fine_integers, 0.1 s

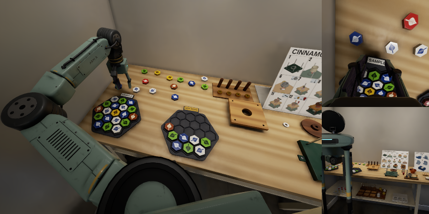R 780 97 72, -1 0 -100, -19 -98 0, 50. Base. Head -10 52. Camera 230 -13 541, 61 -11 -79, -17 -98 0
77957,9673,7196,31238,-3042,-100,5040,0,0,0,-1745,9053

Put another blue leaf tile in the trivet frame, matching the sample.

82342,12657,6797,31365,-2502,48,5040,1,4,0,-1744,9051
